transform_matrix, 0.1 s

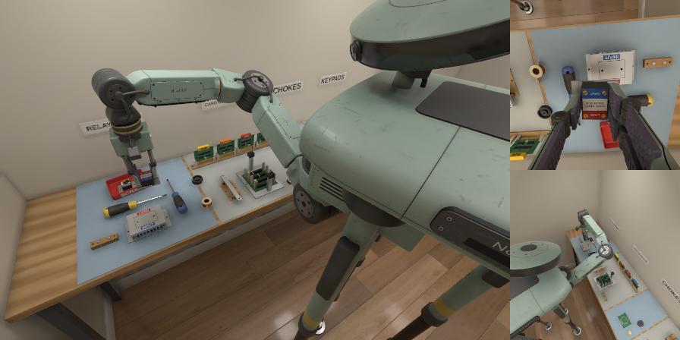R 623 272 200, 4 -2 -100, 34 94 0, 31. Base. Camera 66 419 637, 53 -56 -64, -71 -70 3
matrix: -0.940 0.340 0.036 0.623 0.340 0.940 -0.017 0.272 -0.039 -0.004 -0.999 0.200; gripper: 0.031
base: 0.000 0.000 0.000

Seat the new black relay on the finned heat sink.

matrix: -0.963 0.266 0.045 0.632 0.266 0.964 -0.005 0.307 -0.045 0.007 -0.999 0.192; gripper: 0.026
